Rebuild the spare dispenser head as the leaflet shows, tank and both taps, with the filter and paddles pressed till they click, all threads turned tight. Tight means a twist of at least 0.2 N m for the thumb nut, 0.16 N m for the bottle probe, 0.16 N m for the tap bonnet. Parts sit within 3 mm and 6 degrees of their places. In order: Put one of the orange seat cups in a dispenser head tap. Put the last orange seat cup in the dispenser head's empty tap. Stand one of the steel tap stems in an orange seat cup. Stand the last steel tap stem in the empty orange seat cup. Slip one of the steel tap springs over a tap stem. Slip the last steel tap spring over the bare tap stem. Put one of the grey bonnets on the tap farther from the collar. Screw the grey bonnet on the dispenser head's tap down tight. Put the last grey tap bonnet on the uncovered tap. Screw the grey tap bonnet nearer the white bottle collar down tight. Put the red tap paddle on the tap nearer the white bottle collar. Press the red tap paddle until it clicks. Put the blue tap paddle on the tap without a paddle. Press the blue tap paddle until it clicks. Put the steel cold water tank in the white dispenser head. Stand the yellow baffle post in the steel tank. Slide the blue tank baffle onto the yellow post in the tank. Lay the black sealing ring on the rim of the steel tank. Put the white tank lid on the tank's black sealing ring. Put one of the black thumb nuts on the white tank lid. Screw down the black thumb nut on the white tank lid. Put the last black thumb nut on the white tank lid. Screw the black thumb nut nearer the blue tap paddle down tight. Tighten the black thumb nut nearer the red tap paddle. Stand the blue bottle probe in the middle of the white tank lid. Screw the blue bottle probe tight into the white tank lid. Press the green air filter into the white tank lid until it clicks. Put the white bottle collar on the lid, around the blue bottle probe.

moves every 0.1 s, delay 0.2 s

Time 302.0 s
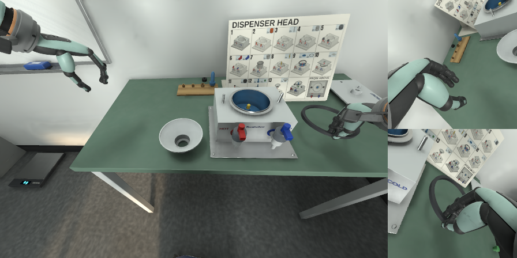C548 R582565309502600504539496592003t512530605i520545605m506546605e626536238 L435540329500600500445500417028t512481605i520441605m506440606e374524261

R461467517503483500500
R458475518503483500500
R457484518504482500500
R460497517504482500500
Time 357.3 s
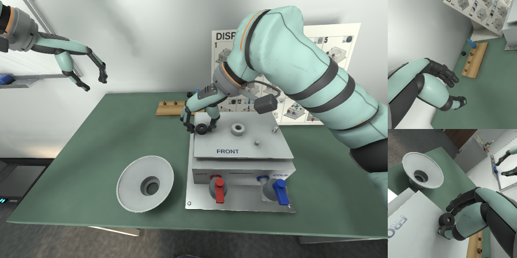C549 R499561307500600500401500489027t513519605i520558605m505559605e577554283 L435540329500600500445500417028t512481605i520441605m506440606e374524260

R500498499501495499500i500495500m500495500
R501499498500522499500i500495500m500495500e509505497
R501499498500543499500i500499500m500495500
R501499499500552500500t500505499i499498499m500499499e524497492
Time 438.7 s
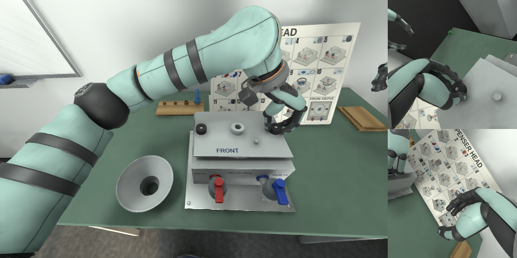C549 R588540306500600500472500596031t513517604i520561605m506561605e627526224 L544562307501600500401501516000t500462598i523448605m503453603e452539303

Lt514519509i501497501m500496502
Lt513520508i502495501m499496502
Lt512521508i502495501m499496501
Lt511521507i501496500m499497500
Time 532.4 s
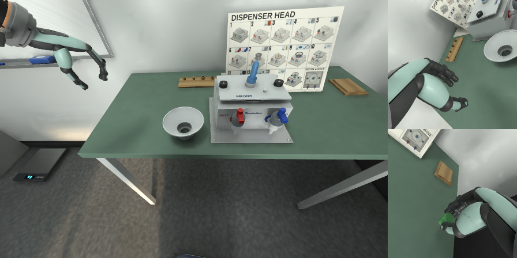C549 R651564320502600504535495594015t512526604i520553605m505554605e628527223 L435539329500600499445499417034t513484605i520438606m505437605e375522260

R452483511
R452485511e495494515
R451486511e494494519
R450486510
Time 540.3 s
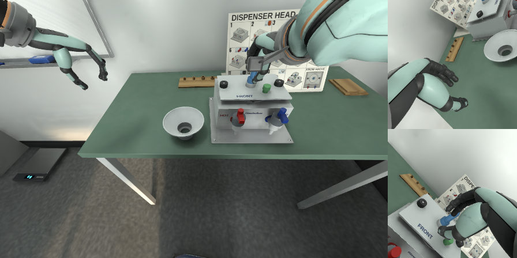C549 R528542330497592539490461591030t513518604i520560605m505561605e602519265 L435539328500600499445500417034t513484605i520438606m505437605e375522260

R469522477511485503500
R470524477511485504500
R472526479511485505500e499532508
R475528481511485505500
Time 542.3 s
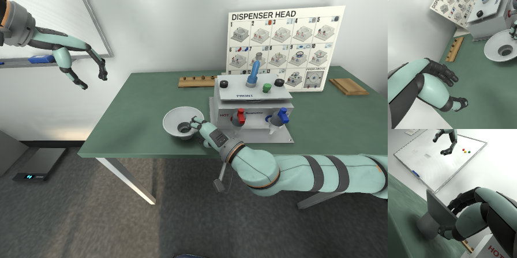C549 R494580318451564559459424549030t513518604i520560605m505561605e599563270 L435538328500600499445500417034t513484605i520438606m505437605e375522260

Rt500502500i500498500m500497500
Rt500504500i500495500m500495500
Rm500495500
Rt500504500i500495500m500495500
Rt500503500i500495500m500495500
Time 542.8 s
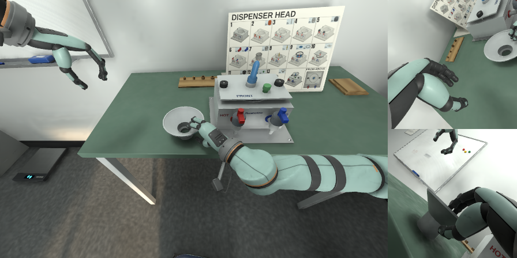C549 R494580318451564559459424550025t513520604i520558605m505558605e599563270 L435538328500600499445500417034t513484605i520438606m505437605e375522260

Rt500503500i500495500m500495500
Rt500503500i500495500m500495500
Rt500503500i500495500m500495500
Rt500503500i500495500m500495500
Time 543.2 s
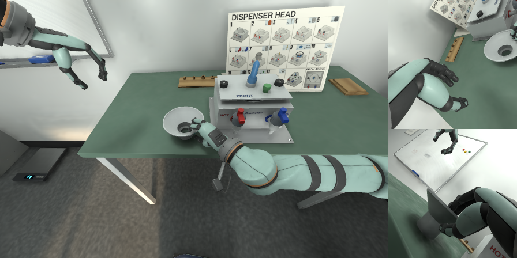C549 R494580318451564559459424549015t513524604i520552605m505552605e599563270 L435538328500600499445500417034t513484605i520438606m505437605e375522260

Rt500504500i500495500m500494500
Rt499504500i500494500m500494500
Rt499504500
Rt500504500i500496499m500497499
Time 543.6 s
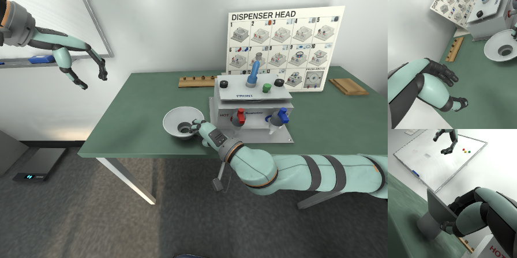C549 R494579318451564559459424549006t513527604i520546606m505546606e599563270 L435538328500600499445500417034t513484605i520438606m505437605e375522260

Rt500504500
Rt500502499i499498499m500498499
Rt501508498i498495499m499495498
Rt502513495i497493497m499492496
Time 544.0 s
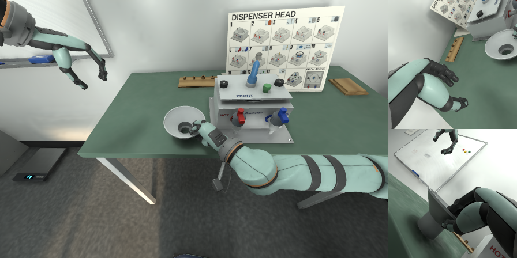C549 R494580318451564559459424549000t513530605i521543605m505543605e599563270 L435538328500600499445500417034t513484605i520438606m505437605e375522260

Rt502515494i497492497
Rt502516494i498492497m499492496
hold
hold
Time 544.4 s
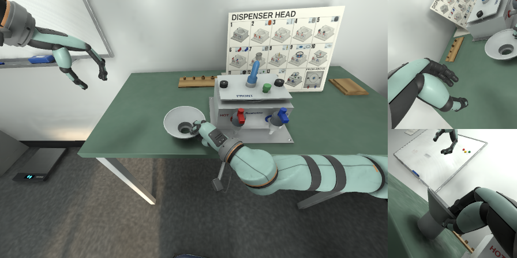C549 R494579318451564559459424549000t513532604i519542605m505542605e599563270 L435538328500600499445500417034t513484605i520438606m505437605e375522260

Rt501515494
hold
hold
R501489499
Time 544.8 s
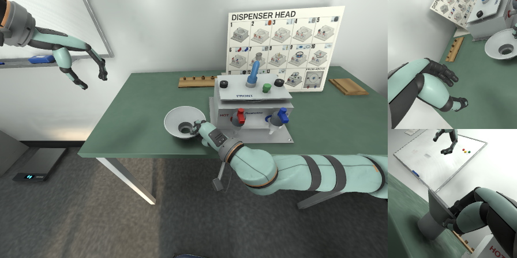C549 R494579318451564559459423549000t512531604i520541605m503541605e599563270 L435539328500600499445500417034t513484605i520438606m505437605e375522260

R501477499e501482504
R503466500500502501500e502474504
R507458501501503501500e504471502
R513454503502505501500e507470499
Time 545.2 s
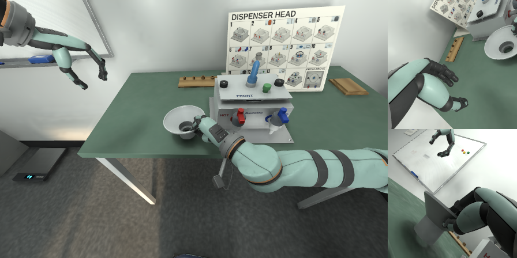C549 R495571319452564559460423550000t512531604i520541605m503541605e599557271 L435539328500600499445500417034t513484605i520438606m505437605e375522260

R520454506503507502500e510471495
R525455509503507502500
R529458511503507502500
R533462512503508502500
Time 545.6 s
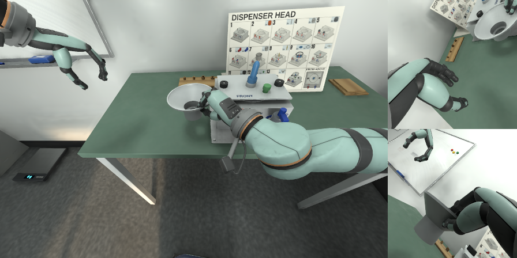C549 R505549323457561566467421551000t512531604i520541605m503541605e604543269 L435539328500600499445500417034t513484605i520438606m505437605e375522260

R535465513503508501500e517479481
R537467513503507501500e516480479
R539469514504508502500e516485479
R540474515504508502500
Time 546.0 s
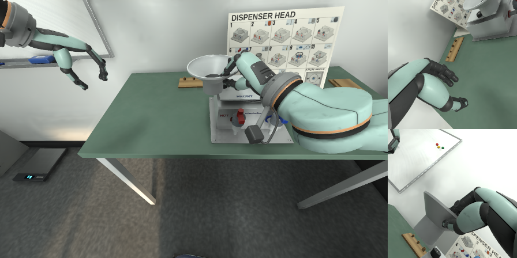C549 R518537329463558573473418551000t512531604i520541605m503541605e612534260 L435539329500600500445500417034t513484605i520438606m505437605e375522260

R541476516504509501500
R540481515504510501500
R535487513504510501500t501515494m501492495
R526495509504509501500
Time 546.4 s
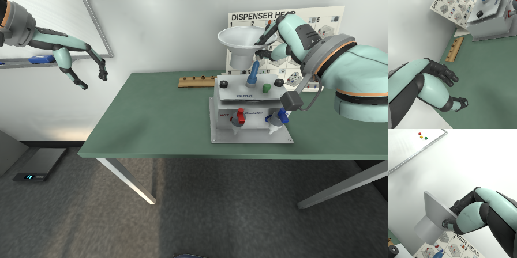C549 R536526336472553580482415549000t512531604i520541605m503541605e617530252 L435539328500600499445500417034t513484605i520438606m505437605e375522260

R516502505503508501500
R508503502502505501500
hold
hold
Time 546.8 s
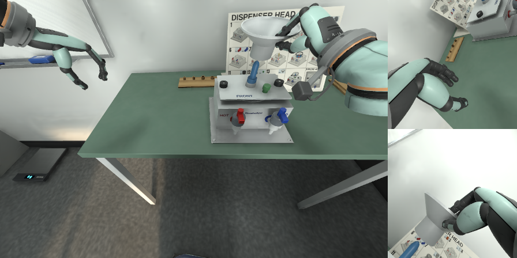C549 R545526339480549585488413548000t511531604i520541605m502541605e619532250 L435539328500600499445500417034t513484605i520438606m505437605e375522260

Rt501516494i497492496m502491495
hold
Rm501492496
R500498499i499493497m498496498
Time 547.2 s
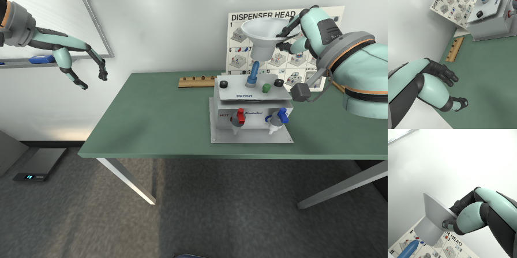C549 R545526339480549585488413547000t511531604i519540605m507541605e619532251 L435539328500600500445500417034t513484605i520438606m505437605e375522260

hold
R500498499m500492496
hold
hold
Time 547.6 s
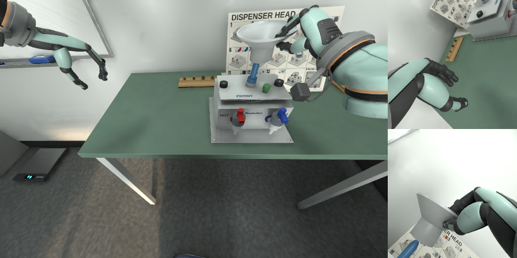C549 R545526340480549585488413547000t510532604i521539605m505543606e619532251 L435539328500600499445500417034t513484605i520438606m505437605e375522260

R502498501500500505500e499502502
R504498503500500509500m500490494e500503501
R505497503499500511500e500507502
R505497503499500510500e500507502
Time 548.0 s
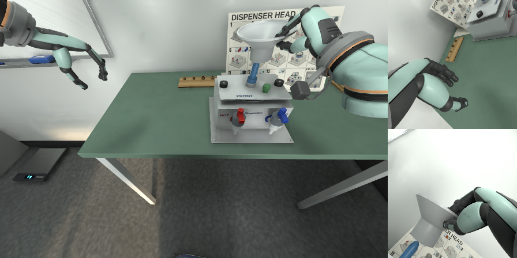C549 R545526341477548585494412548000t510531604i521539605m504542606e619533251 L435539328500600499445500417034t513484605i520438606m505437605e375522260

R503499502500500506500
Rt504516494
hold
hold
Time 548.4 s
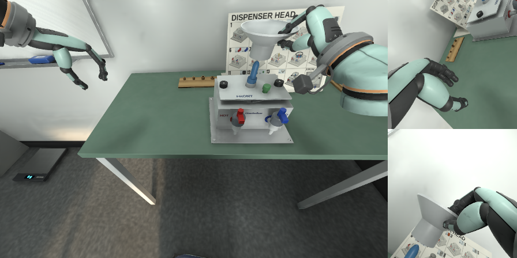C549 R546526342472546584503413548000t510531604i521540605m504542606e619535251 L435539328500600499445500417034t513484605i520438606m505437605e375522260

R498499498499500499500
R497500498499500498500
R498503498
R499506499
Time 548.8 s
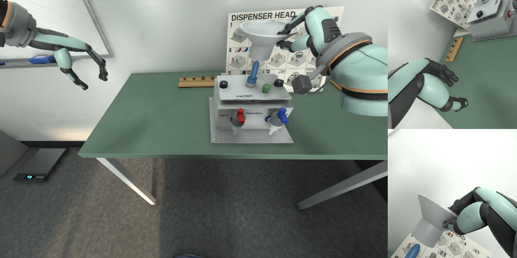C549 R546526342473547584502413549000t510531604i521540605m504542606e619534251 L435539329500600499445500417034t513484605i520438606m505437605e375522260

R500505499
R501504499
R501506498
R500510498
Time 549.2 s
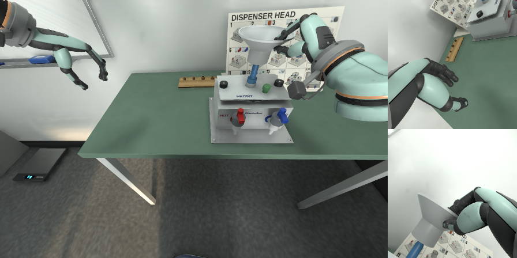C549 R545529342473547584501413549000t510531604i521540605m504542606e619536252 L435539328500600499445500417034t513484605i520438606m505437605e375522260

R500517499
R500523499t505516494i496493497
R500526499
R501525499e500513501
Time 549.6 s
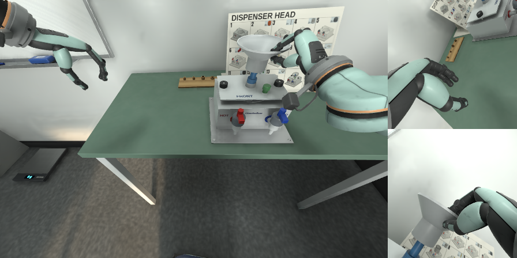C549 R545537342473547584501413549000t511531604i520540605m504542606e619541252 L435539329500600499445500417034t513484605i520438606m505437605e375522260

R501519498e499509501
R500511498e499508501
R499505499e499505502
R500501499e499503502
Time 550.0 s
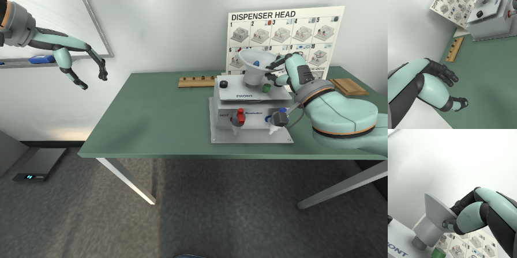C549 R545546342473547584501413549000t511531604i518541605m504541605e619546252 L435539328500600500445500417034t513484605i520438606m505437605e375522260

Ri500492497e499502501
hold
hold
R500499499
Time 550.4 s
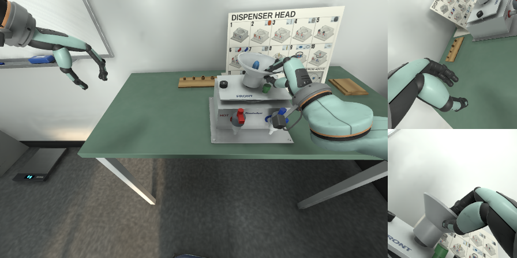C549 R545547342473547584501413549000t512531604i520541605m504541605e619546252 L435539329500600500445500417034t513484605i520438606m505437605e375522260

R500502499i497492496
R500504499
R500502499
R500500499
